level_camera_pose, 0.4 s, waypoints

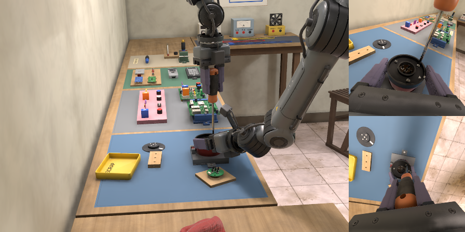R 98 338 1186, 2 100 -1, 90 -1 43, 33. L 87 486 1154, -48 32 82, 86 -1 51, 81. Base. Camera 544, -1 33 94, 100 4 0
R524584546502600499590499543033 L522621538452532582586499551081 B500500500

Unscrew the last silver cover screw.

R525584547500600498587499450020 L522621538452532582586500551072 B500501500
